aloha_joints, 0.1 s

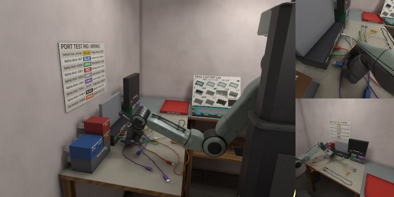R joints -91 25 88 -32 -91 100, 171 652 18, -9 47 -88, 99 -8 -14, 0, tips 22 45 129, 25 63 131, 8 54 78, -13 51 70. Torso joints 565. Base. Camera -743 310 545, 94 23 -27, 24 -97 1
[-1.596, 0.443, 1.533, -0.563, -1.593, 1.744, 0.00, 0.022, 0.045, 0.129, 0.025, 0.063, 0.131, 0.008, 0.054, 0.078, -0.013, 0.051, 0.070, 0.565, 0.000, 0.000, 0.000]

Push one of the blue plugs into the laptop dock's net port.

[-1.597, 0.456, 1.508, -0.564, -1.582, 1.749, 0.00, 0.023, 0.053, 0.125, 0.027, 0.055, 0.126, 0.008, 0.054, 0.078, -0.013, 0.051, 0.069, 0.565, 0.000, 0.000, 0.000]
